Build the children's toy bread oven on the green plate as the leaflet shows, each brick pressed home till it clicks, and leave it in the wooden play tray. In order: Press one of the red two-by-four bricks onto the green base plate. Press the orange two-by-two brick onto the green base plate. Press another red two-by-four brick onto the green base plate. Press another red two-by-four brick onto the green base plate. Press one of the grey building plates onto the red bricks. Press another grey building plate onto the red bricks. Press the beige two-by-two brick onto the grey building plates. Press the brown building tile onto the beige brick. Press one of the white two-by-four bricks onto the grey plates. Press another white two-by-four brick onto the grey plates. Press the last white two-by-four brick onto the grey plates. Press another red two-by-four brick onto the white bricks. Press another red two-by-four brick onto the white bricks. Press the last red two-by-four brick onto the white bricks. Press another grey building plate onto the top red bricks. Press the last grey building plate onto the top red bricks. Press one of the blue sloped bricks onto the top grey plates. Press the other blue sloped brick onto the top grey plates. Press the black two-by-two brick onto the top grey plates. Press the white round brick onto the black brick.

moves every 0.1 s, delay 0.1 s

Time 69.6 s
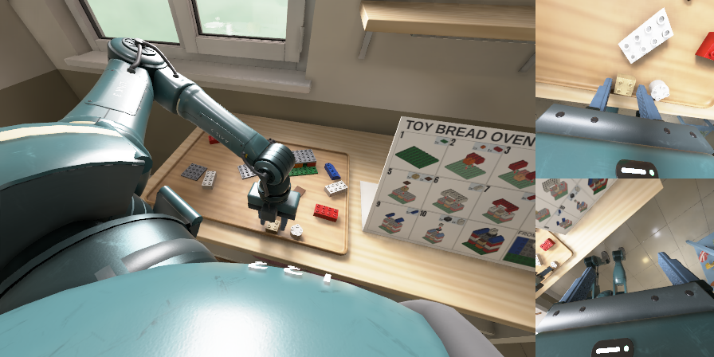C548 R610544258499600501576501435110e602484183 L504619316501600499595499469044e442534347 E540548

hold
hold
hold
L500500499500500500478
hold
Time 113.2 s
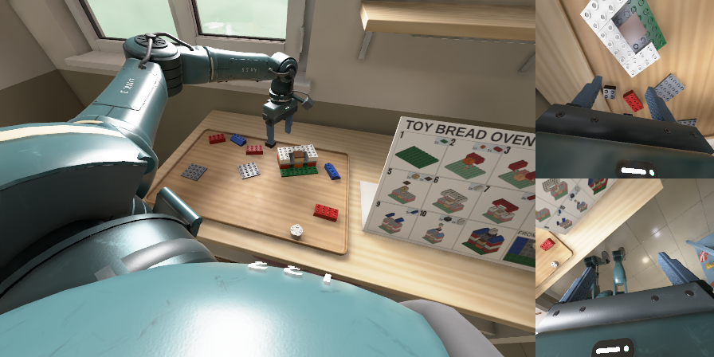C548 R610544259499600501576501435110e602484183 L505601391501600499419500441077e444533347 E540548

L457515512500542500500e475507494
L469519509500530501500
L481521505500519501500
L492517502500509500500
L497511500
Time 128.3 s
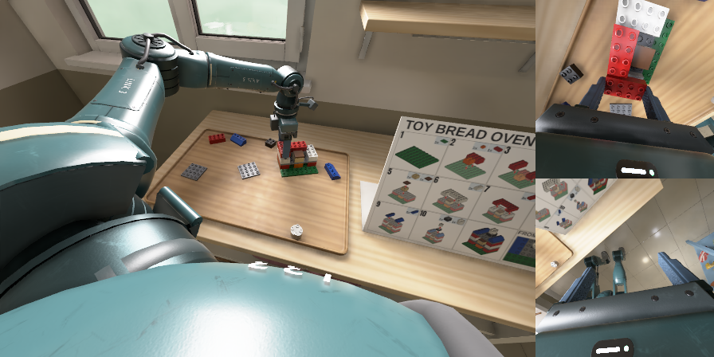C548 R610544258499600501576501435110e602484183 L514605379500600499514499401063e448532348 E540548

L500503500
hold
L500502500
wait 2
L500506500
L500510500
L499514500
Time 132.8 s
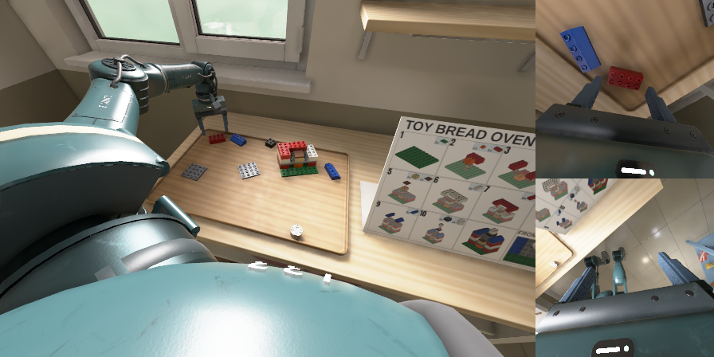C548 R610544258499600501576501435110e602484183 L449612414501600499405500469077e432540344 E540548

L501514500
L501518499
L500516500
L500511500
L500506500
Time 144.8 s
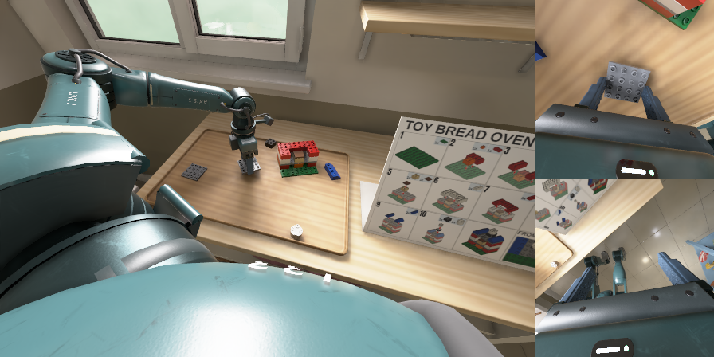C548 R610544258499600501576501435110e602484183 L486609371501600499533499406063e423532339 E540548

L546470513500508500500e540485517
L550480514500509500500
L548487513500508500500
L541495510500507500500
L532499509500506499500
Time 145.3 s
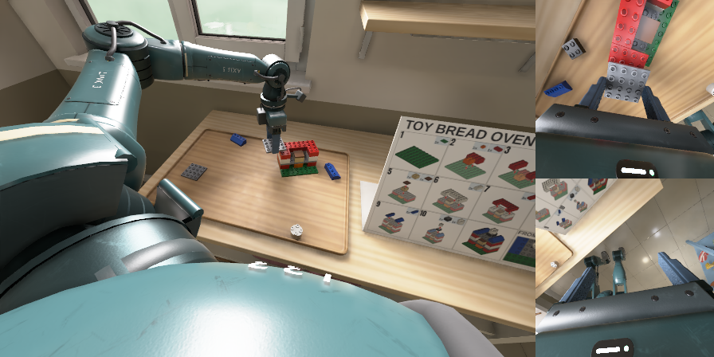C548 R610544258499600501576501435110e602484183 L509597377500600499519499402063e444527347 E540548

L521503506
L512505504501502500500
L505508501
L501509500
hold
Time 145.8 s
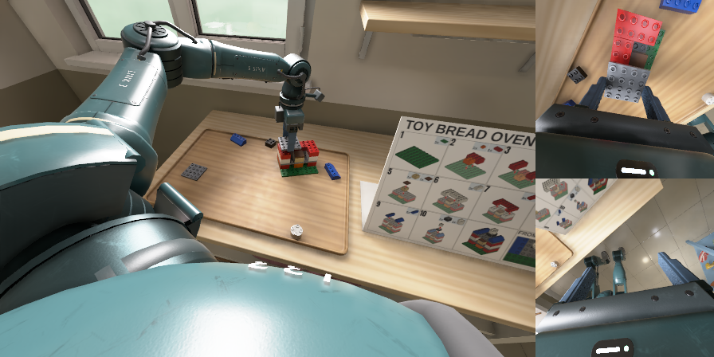C548 R610544259499600501576501435110e602484183 L517599379500600499514499401063e451528348 E540548

L500502501
hold
L500501500
hold
hold
hold
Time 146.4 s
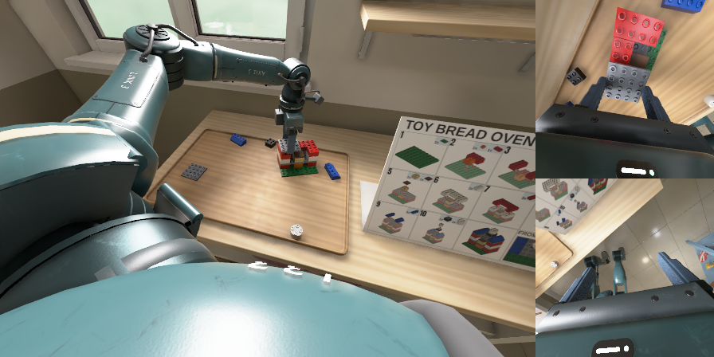C548 R610544258499600501576501435110e602484183 L517600379500600499514499401063e451529348 E540548

L499502500
L499504500
L500504500
L500504500
L500503500
L500502500
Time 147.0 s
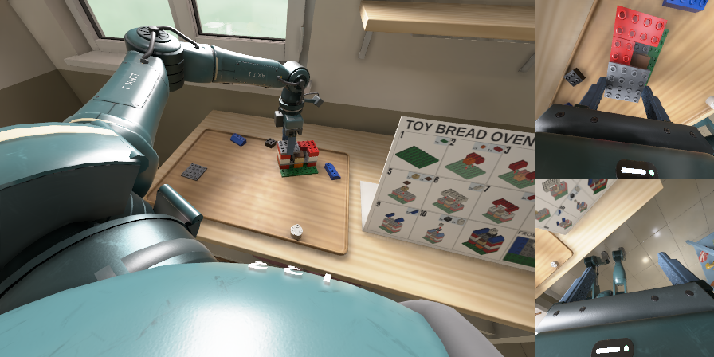C548 R610544259499600501576501435110e602484183 L517602379500600500514500401063e451529348 E540548

L500502500
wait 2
L500507500499500500500
L500512500
L499517500
L499521500
L499521499
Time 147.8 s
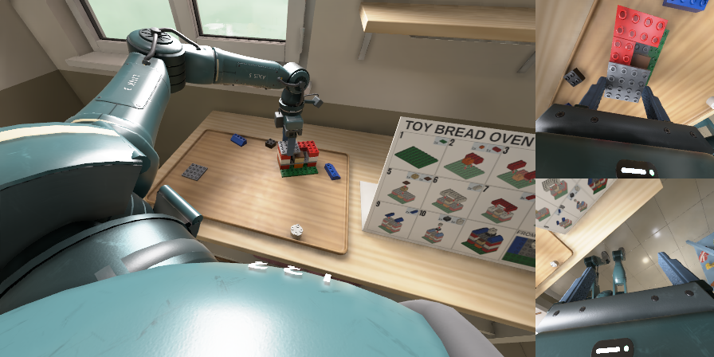C548 R610544259500600501576501435110e602484184 L517603380501600500514500401063e452530349 E540548

L499518499498500501500
hold
hold
L499509500499500500500
L499502500500500500511
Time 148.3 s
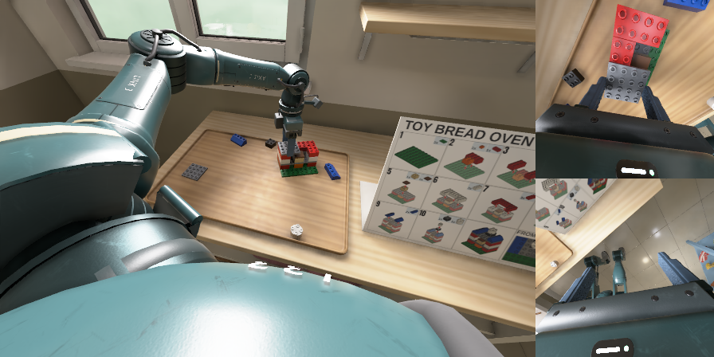C548 R610544259500600501576501435110e602484184 L517603380500600499514499401063e452530349 E540548

L500500500
hold
hold
L500499500
hold
hold
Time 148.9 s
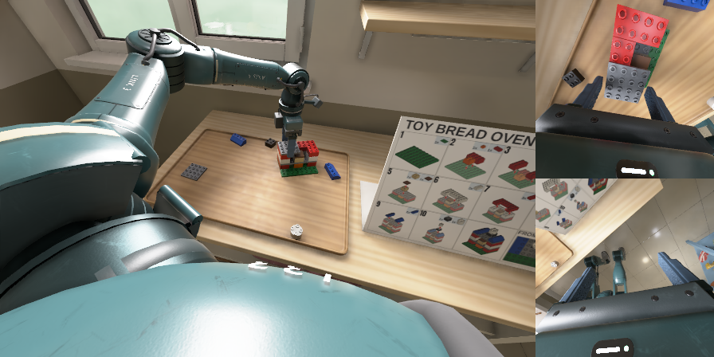C548 R610544259499600501576501435110e602484183 L517603379500600499514499401074e451530348 E540548

hold
L500493500
L498486500500501500503
L488484498500503500500
L474487496500505500500e474493495
L459491494500507500500e461494491
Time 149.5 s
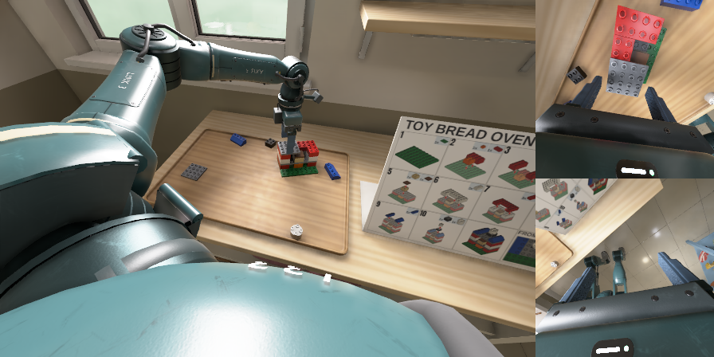C548 R610544258499600501576501435110e602484183 L513598379500600499511499401077e445528347 E540548

L448493493500510500500e450500486
L442497492499511500500
L442499492499511500500
L442501491500511501500
L442502491500511501500
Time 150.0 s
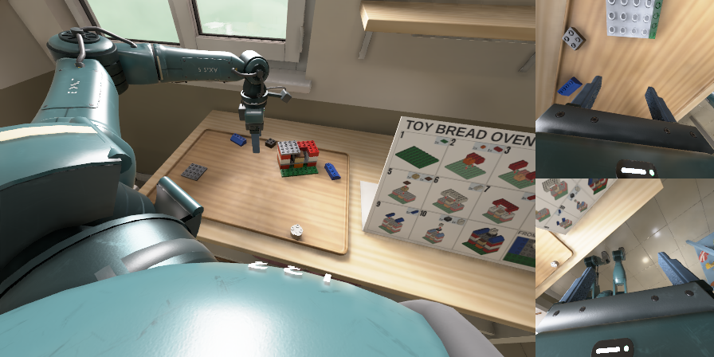C548 R610544258499600501576501435110e602484183 L486596375501600499494499400077e419531337 E540548

L441504492500511500500
L442506492499511500500
L442509492499511501500
L443511492500511501500
L448516492500510500500
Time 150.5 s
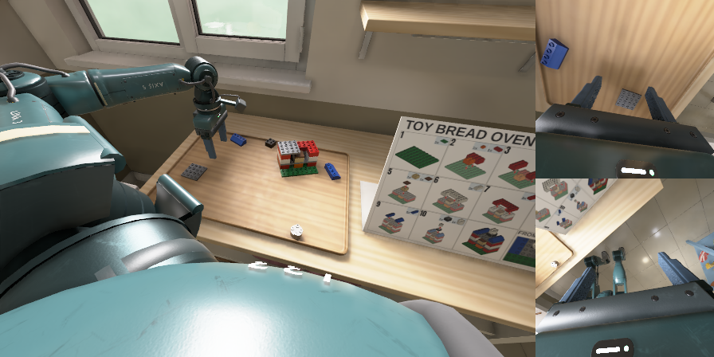C548 R610544258499600501576501435110e602484183 L456599371501600499474499403077e399540319 E540548

L455519493500509500500e480516469
L468523496500506501500
L482524498500503501500
L492519499
L498512500500501500500
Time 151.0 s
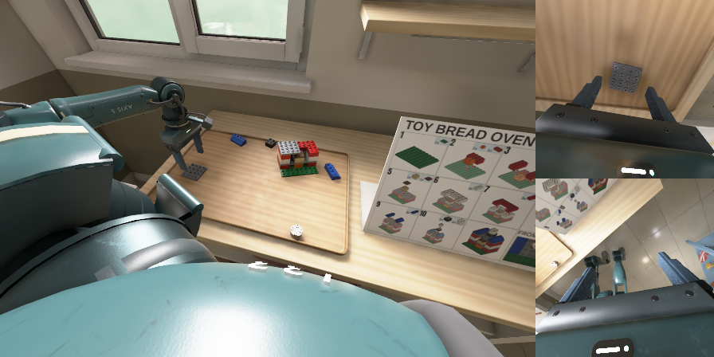C548 R610544258499600501576501435110e602484183 L439610368500600499463499407077e393545310 E540548

L500506500
hold
hold
hold
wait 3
L500509500
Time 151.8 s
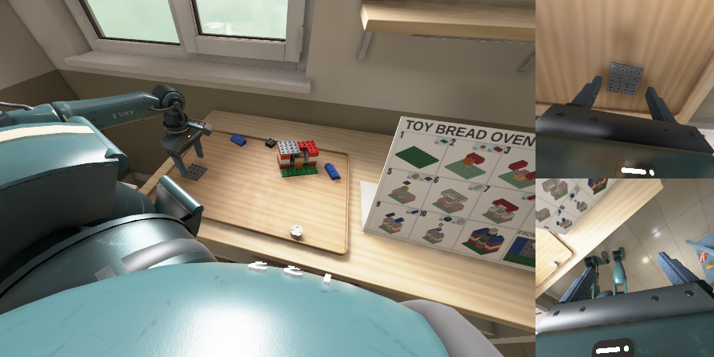C548 R610544258499600501576501435110e602484183 L439612368500600499463499407077e393545310 E540548

L500517500
L500520500
L500517499
L500512499
L500508500
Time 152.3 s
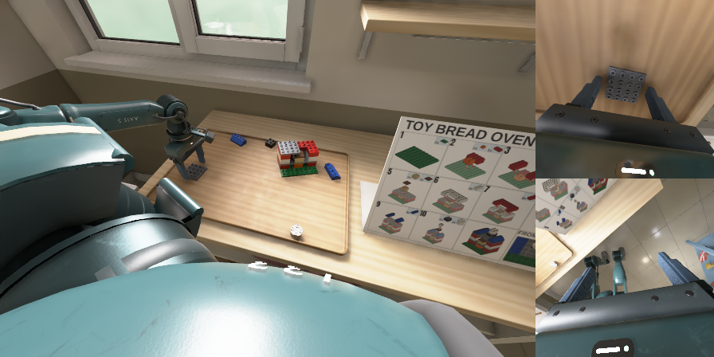C548 R610544258499600501576501435110e602484183 L439620368500600499463499407077e394544312 E540548

hold
hold
hold
L500500500500500500477
hold
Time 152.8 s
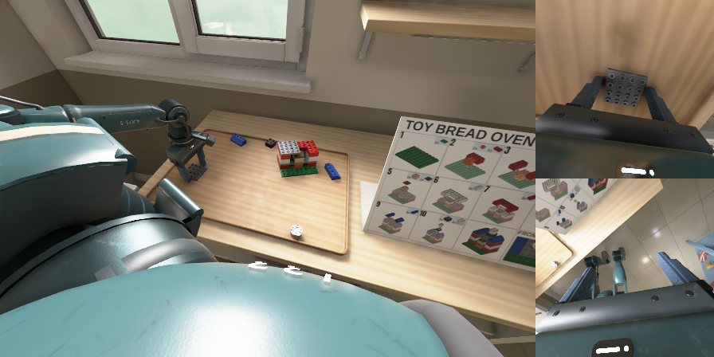C548 R610544258499600501576501435110e602484183 L439621368500600499463499407076e394543313 E540548

hold
hold
hold
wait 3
L500489500
L503477500
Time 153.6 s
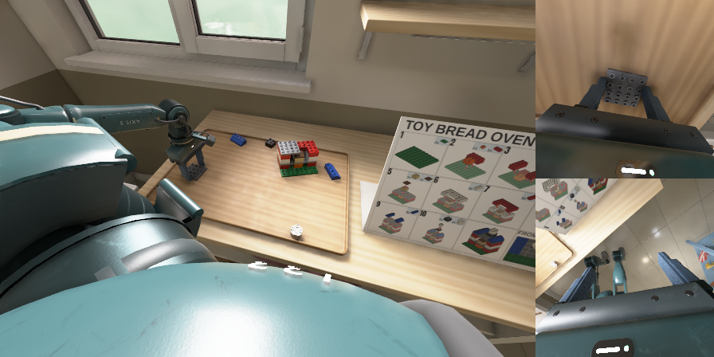C548 R610544258499600501576501435110e602484183 L439621368500600499463499407063e394543312 E540548

L516467502500498500500
L530464504500495500500
L544467507500493500500
L551475508500492500500
L555481508500492500500
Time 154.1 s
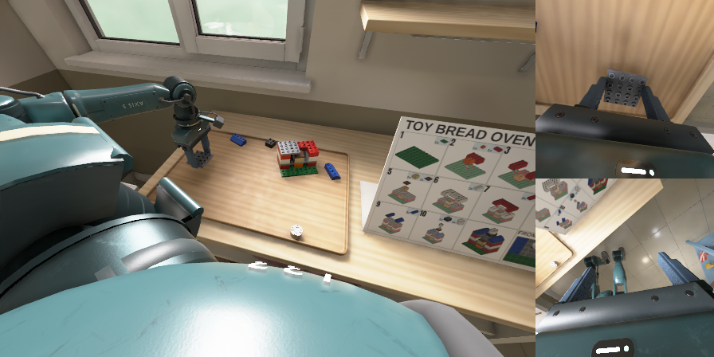C548 R610544259499600501576501435110e602484183 L452604370500600499469499405063e400540321 E540548

L556485508500491500500
L558488508500491500500
L558490509500491499500e543481532
L558493508500491499500
L557493509500491500500
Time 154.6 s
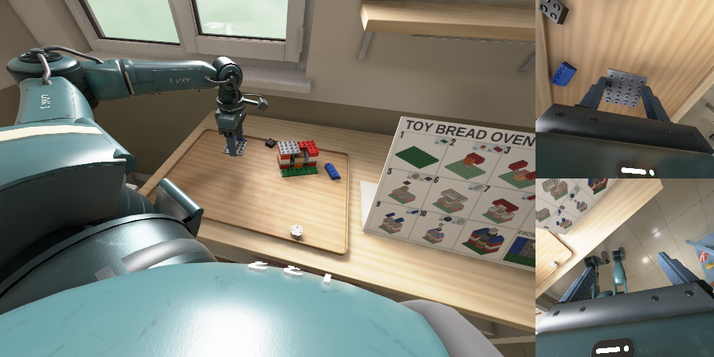C548 R610544258500600501576501435110e602484183 L482597374500600499485499401063e421530338 E540548

L558495508500492500500
L559496509501491499500
L558497508501491499500
L557498508500491500500
L554499508500492500500
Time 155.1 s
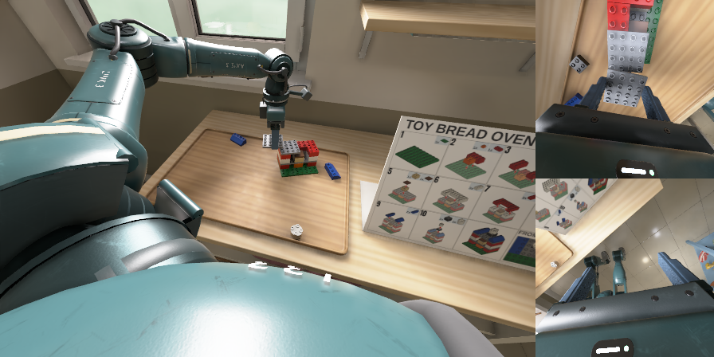C548 R610544259500600501576501435110e602484183 L512595378500600499501499400063e449527347 E540548

L549500507501493500500
L540501506501494499500e540499500
L532502504500495499500
L520505503500497500500
L512507502
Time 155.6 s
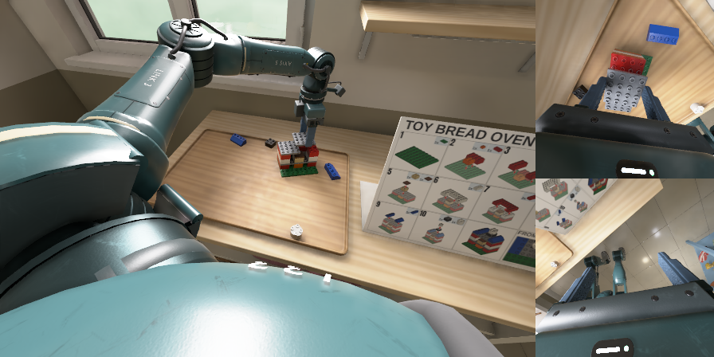C548 R610544259500600501576501435110e602484183 L534596381500600498513498401063e469528348 E540548

L505507502501499500500
L501507501
L500506500
hold
hold
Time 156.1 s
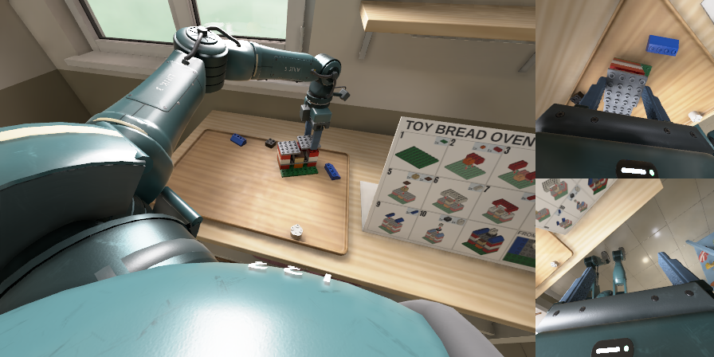C548 R610544258499600501576501435110e602484183 L536599382500600499514499401063e471530348 E540548

hold
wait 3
L499503500
L499506500
L500507500
L500505500
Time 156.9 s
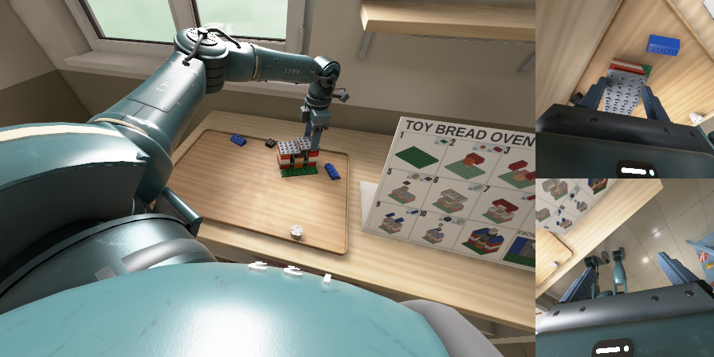C548 R610544258499600501576501435110e602484183 L535601382500600499514499401063e471530348 E540548

L500503499
L499502499
L499501500
L499501501
L499502500
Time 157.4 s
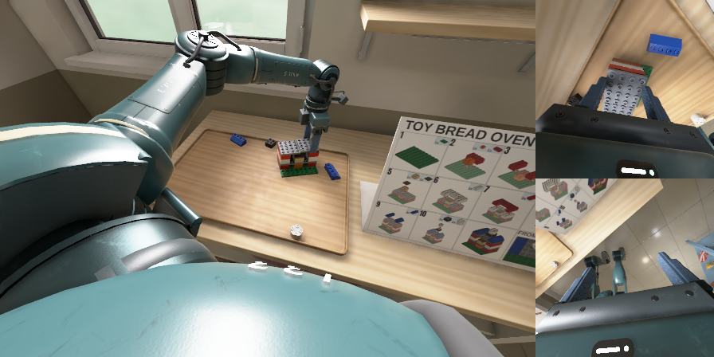C548 R610544258499600501576501435110e602484183 L535602382500600499514499401063e471531348 E540548

L500502500
hold
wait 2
L500507500
L500512500499500500500
L500517500
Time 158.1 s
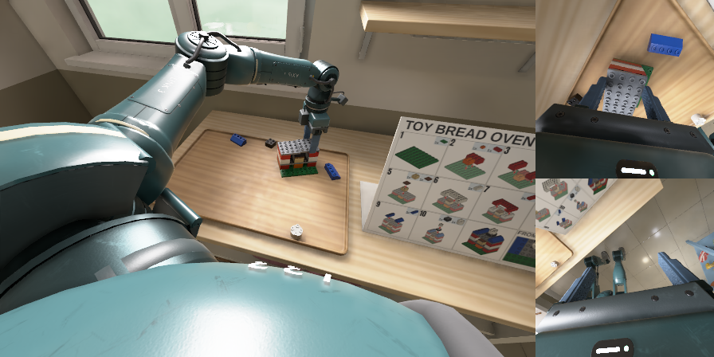C548 R610544259500600501576501435110e602484184 L535602382500600499514499401063e471531348 E540548

L499521500
L499522499
hold
hold
L499509500
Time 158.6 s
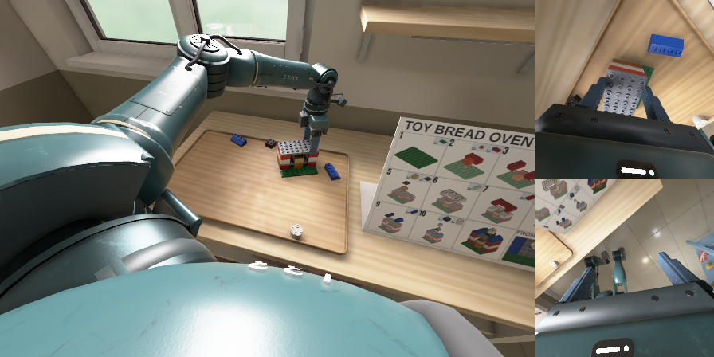C548 R610545259500600501576501435110e602484184 L536603383501600499514499401063e471532349 E540548

L500502500499500501511
L500500500
L500500500500500500500
hold
hold
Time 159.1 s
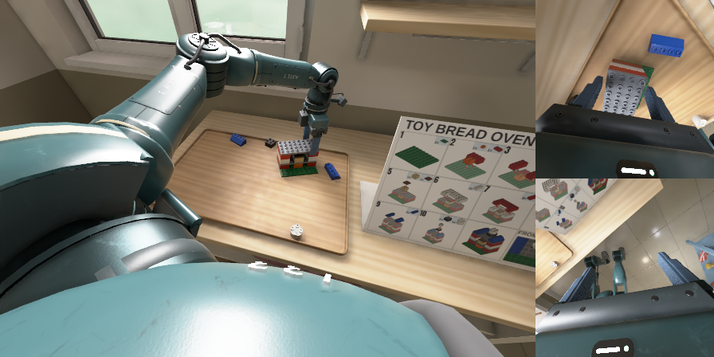C548 R610544259499600501576501435110e602484183 L535603382501600499514499401074e471532348 E540548

hold
hold
L499492500
L497485501500499500503
L487483506500496500500
L474487512500492500500
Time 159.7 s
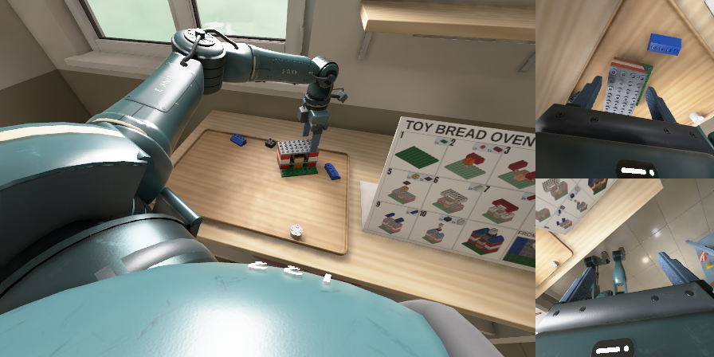C548 R610544259499600501576501435110e602484183 L533599383501600499516499401077e468529348 E540548

L459491519500487500500
L449494524500484500500
L445498526499482501500
L445500526499482501500e469499497
L444503526500482501500
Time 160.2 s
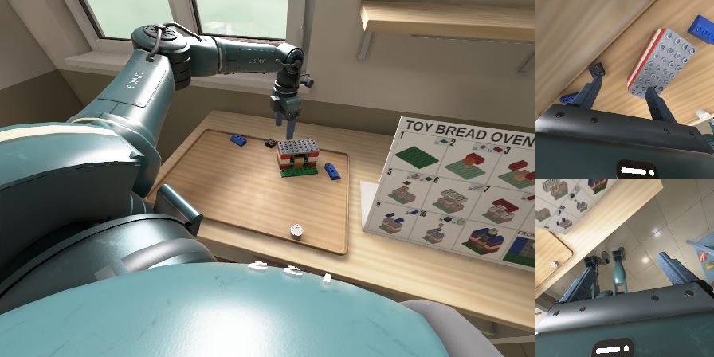C548 R610544258499600501576501435110e602484183 L508596394500600499543499410077e451529348 E540548

L444505526501482500500
L444508526500482500500
L445511525500483500500
L450515523500484501500
L456520521500486501500
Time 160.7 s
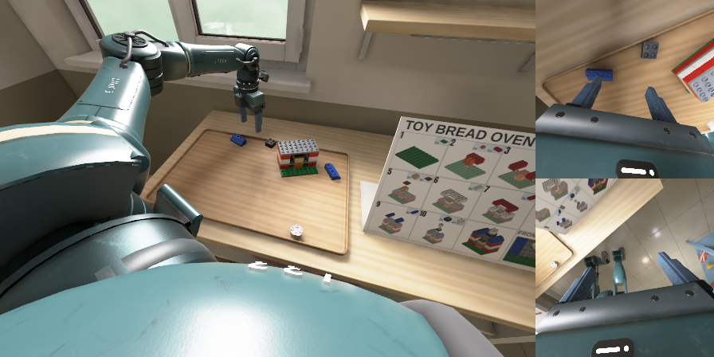C548 R610544258499600501576501435110e602484183 L480601407501600499569499427077e440532346 E540548

L469524515500490501500
L482525509501494500500
L493519503
L498513501
L500506500500500500500
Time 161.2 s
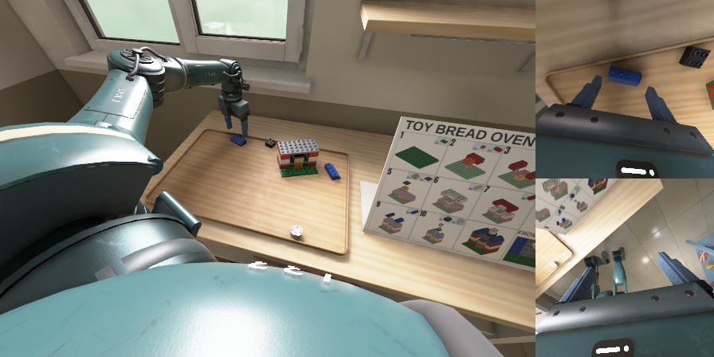C548 R610544258499600501576501435110e602484183 L471611412501600499576499435077e440537346 E540548

L501503500
hold
hold
L500500500
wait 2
L501507501
L501514502
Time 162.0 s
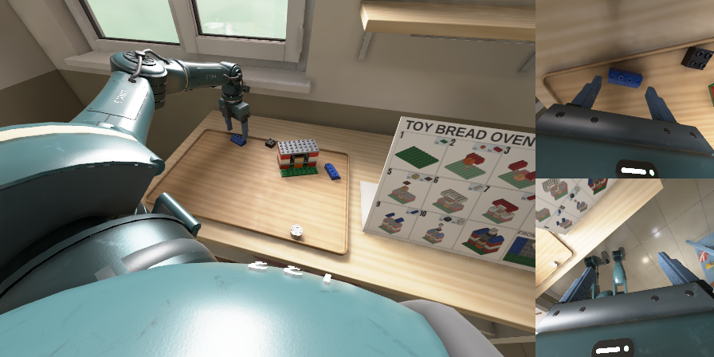C548 R610544259499600501576501435110e602484183 L471613412501600499576499435077e441538347 E540548

L501518501
L500515501
L500511500
L500507500
hold
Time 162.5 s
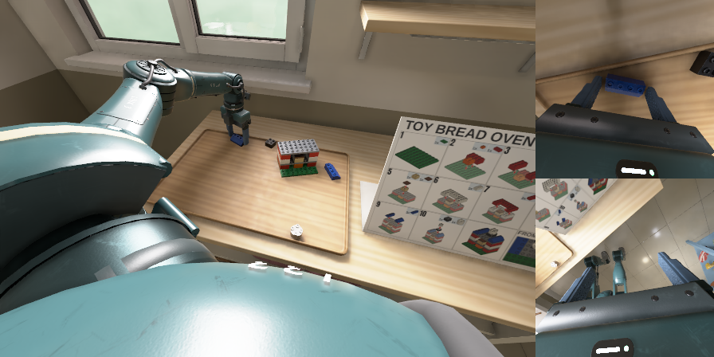C548 R610544258499600501576501435110e602484183 L471619412501600499576499435077e443542347 E540548

hold
L500500500500500500477
hold
hold
hold
hold
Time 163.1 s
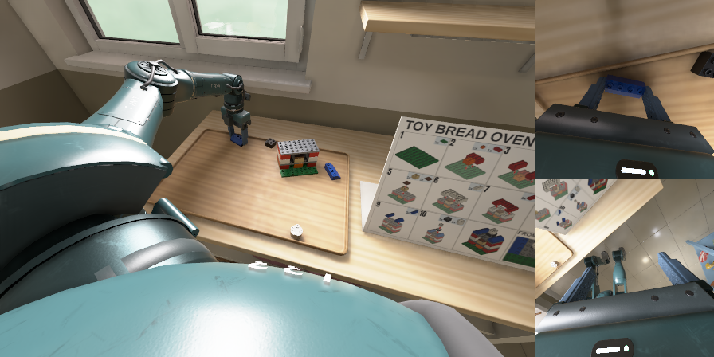C548 R610544258499600501576501435110e602484183 L472620412501600499576499435063e443542347 E540548

hold
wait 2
L500488499
L503474498500502500500
Re500500501 L513460491500506500500e490476498
L524456482500511500500
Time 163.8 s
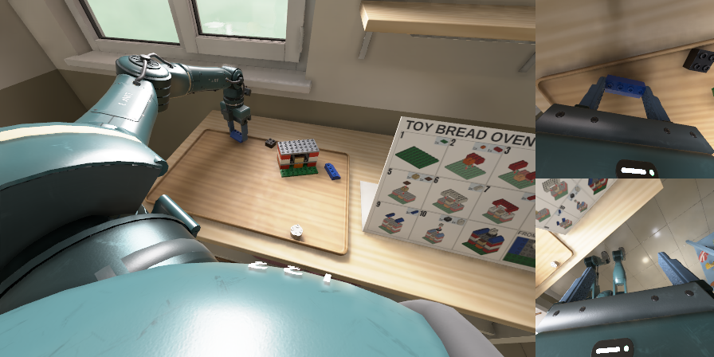C548 R610544258499600501576501435110e602484183 L474611411501600499573499432063e441537346 E540548

L535461473500516500500
L542471467499520500500
L547480463499522500500
L549485462499523500500
L548490463500523500500
